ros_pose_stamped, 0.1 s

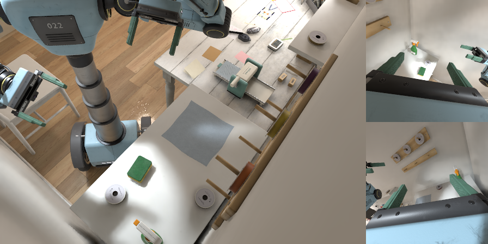R 403 13 1323, 52 85 -7, 80 -51 -32, 110. L 316 304 1438, 80 -34 -50, -40 -92 -2, 110. Camera 851 300 1965, -48 10 -87, 12 99 5
right_pose: {position: {x: 0.4030, y: 0.0133, z: 1.3229}, orientation: {x: -0.686, y: -0.252, z: -0.533, w: 0.426}}
right_gripper: {position: 0.1100}
left_pose: {position: {x: 0.3158, y: 0.3045, z: 1.4378}, orientation: {x: 0.845, y: -0.183, z: 0.493, w: 0.094}}
left_gripper: {position: 0.1100}

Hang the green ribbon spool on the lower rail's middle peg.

right_pose: {position: {x: 0.4030, y: 0.0133, z: 1.3089}, orientation: {x: -0.686, y: -0.253, z: -0.533, w: 0.426}}
left_pose: {position: {x: 0.3158, y: 0.3045, z: 1.4238}, orientation: {x: 0.846, y: -0.183, z: 0.493, w: 0.094}}
